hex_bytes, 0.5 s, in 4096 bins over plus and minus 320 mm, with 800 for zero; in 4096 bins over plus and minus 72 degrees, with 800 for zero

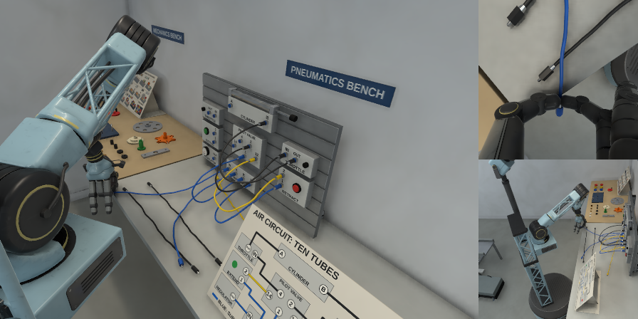R -493 762 1033, 17 98 11, -3 12 -99, 0, tips 0 -8 158, 30 113 167, 0 13 160, -30 112 168. Base. Camera 769, 3 49 87, 100 -5 0

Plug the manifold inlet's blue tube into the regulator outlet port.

8467F0790800800800FFA8008008008007E78138008038038007D281E800800800
